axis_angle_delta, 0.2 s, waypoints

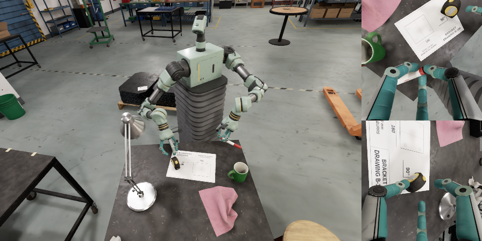R 362 -442 961, 60 -3 -80, 35 -89 30, 59, tips 0 -37 146, 32 19 146, -33 19 147. L 483 -161 1030, -7 -37 -92, -67 -66 32, 14, tips 0 13 145, 15 -6 146, -14 -6 146. Camera 1010 -691 1819, -67 34 -66, 50 87 -6

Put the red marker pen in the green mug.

right position: 0.0 0.0 0.0; thumb: 0.0 0.0 0.0; index: 0.0 0.0 0.0; middle: 0.0 0.0 0.0
left position: 2.9 -0.7 2.7; rotation: -0.59 0.25 0.77 12.4; gripper: 0.0; thumb: 0.0 0.0 0.0; index: -0.6 0.1 -0.2; middle: 0.6 0.1 -0.2
